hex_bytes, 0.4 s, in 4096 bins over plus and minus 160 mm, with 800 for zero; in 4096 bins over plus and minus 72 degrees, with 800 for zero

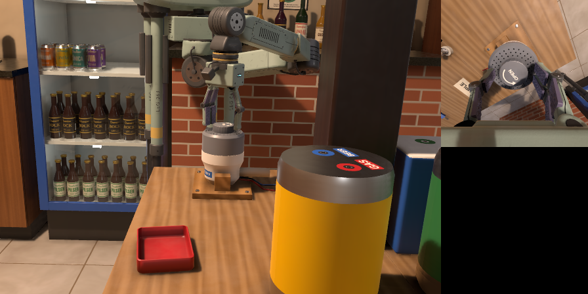R 14 247 1121, 0 100 0, -82 0 57, 74. Camera 427, 1 27 96, 100 -3 0

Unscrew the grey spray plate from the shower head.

7F6807805800800800A23
